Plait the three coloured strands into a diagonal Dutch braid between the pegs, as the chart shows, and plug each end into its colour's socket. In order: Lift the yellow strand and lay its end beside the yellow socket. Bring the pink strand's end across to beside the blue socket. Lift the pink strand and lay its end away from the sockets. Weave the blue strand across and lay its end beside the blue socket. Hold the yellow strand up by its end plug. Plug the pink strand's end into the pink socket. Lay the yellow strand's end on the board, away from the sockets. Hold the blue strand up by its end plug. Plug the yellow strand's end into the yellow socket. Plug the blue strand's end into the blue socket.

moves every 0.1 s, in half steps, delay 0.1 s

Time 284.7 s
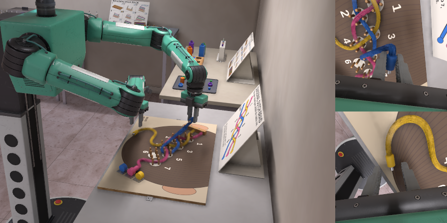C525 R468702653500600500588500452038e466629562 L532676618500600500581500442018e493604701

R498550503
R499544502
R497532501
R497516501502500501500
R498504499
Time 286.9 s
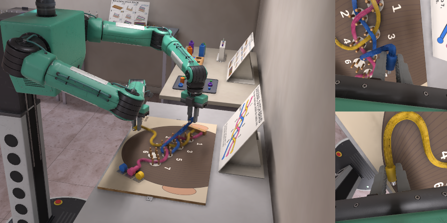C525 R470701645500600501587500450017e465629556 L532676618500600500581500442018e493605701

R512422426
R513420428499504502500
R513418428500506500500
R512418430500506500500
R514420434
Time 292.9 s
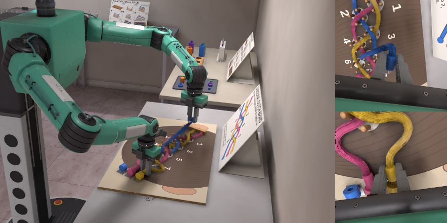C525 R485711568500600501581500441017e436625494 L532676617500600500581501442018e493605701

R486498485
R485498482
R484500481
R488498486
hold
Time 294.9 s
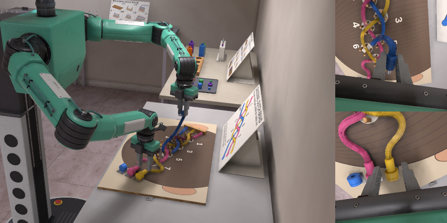C525 R484701564500600500581500441038e435621490 L518663609500600499581499442018e494598699

R485426428 L422466467
R483430420499500502500e444450450 L422476470
R484434422e448454459 L422484474
R486444438 L423494477
R490462459 L425504481500500500500
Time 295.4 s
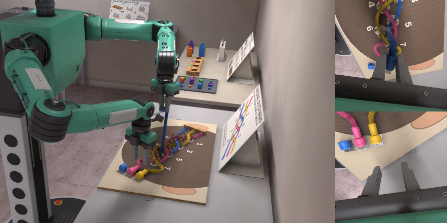C525 R480682545500600500581500441038e421608478 L498657600500600500581500442018e494595694

R495480478 L431514487e501508479
L433520490e501506479
L437528492
L441536493
L446540493
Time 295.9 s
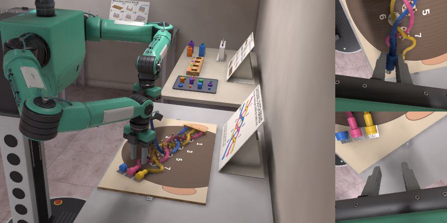C525 R479679540499600500581501441038e416605475 L481662596500600500581500442018e495597689

L452546495
L457552493
L463558492
L471562490
L479564485
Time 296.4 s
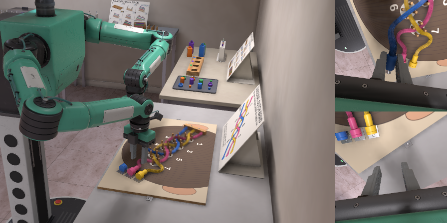C525 R479679540499600500581501441038e416605475 L470676594500600500581500442018e494605683

L485566482
L489568479e491534472
L493568480
L497564477
L499560478
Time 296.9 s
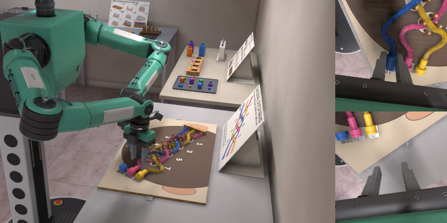C525 R479679540499600500581501441038e416605475 L467694588500600500581500442018e492615676

L502556480
L503548483
L501538487
L499520495
hold
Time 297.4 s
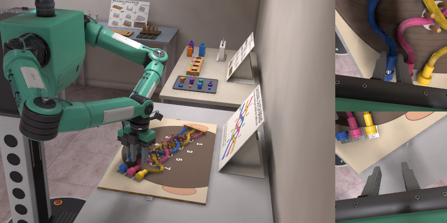C525 R479679540499600500581501441038e416605475 L468707583500600500581500442018e488624670

hold
hold
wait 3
L500498504
hold
hold
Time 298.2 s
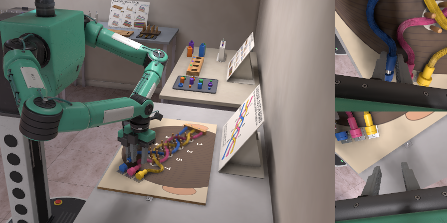C525 R479679540499600500581501441038e416605475 L468707583500600500581500442018e488625670

hold
L495510497
L493522496503500499500
L493524496
L495516497
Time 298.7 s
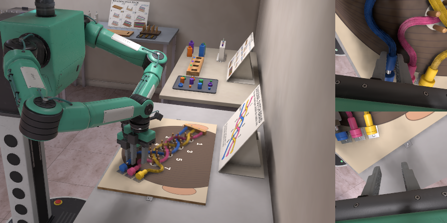C525 R479679541499600500581501441038e416605475 L467711583500600501581500442018e487626669

L495506497
L495500497
L492498493
L491498492
hold
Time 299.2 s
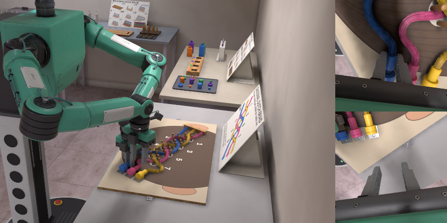C525 R479679541499600500581501441038e416605475 L466712581501600502581500442018e486628667

L495500497
hold
hold
L492500493
L488500488
L486500485
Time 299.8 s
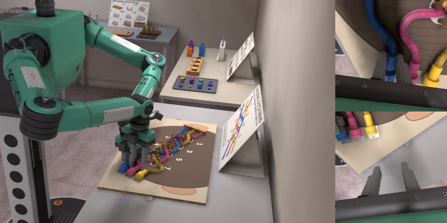C525 R479679541499600500581501441038e416605475 L465712580501600502581500442018e486628666

L485500482497500501500
L484500481
hold
hold
hold
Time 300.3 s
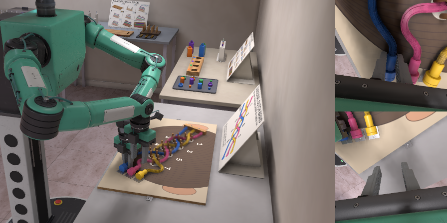C525 R480679541499600500581501441038e416605475 L464712579501600502581500442018e485628663

L492498493
L495498497
L499498502
L500498504e504492505
Le502496501
hold
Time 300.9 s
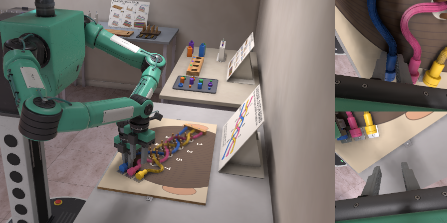C525 R479679540499600500581501441038e416605474 L464712579500600501581500442018e486628664

hold
hold
L500498504500500500515
hold
hold
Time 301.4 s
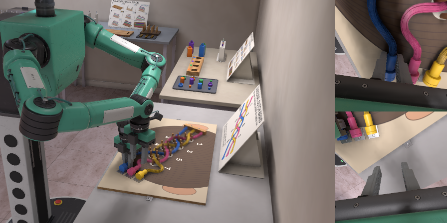C525 R479679540499600500581501441038e416605475 L464712579500600501581500442019e486628665

hold
L499496502
L497480501
L498460503500500500506
L495442516
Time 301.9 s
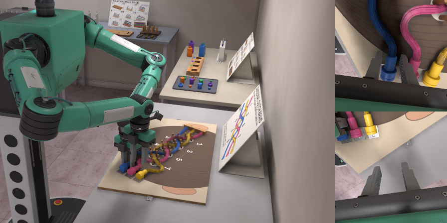C525 R479679541499600500581501441038e416605475 L465711579500600501581500442033e486627665

L490434532
L483444560
L476454583e521466571
L473462596
L472464597
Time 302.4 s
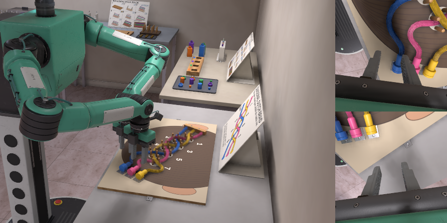C525 R479679540499600500581501441038e416605475 L462697590500600501581500442039e491619676

L471466599
L472464597
L472464597
L472466597499500502500
L472466597
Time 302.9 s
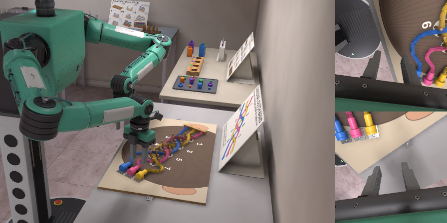C525 R479679540499600500581501441038e416605475 L454687615500600500581500442039e492613698

L472466593e486470585
L476474574
L484482551
L491490527
L497496510
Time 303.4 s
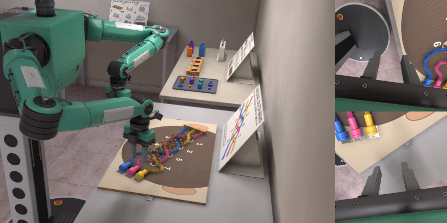C525 R479679541499600500581501441038e416605475 L448680636500600499581500442039e489607718

hold
L499500502
hold
hold
hold
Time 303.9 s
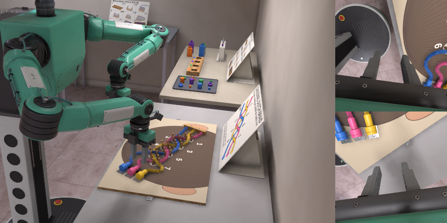C525 R479679541499600500581501441038e416605475 L448679637500600500581500442039e488607719

hold
hold
hold
hold
hold
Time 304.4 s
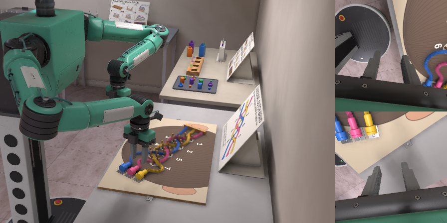C525 R479679541499600500581501441038e416605475 L448679637500600500581500442039e488607719

done
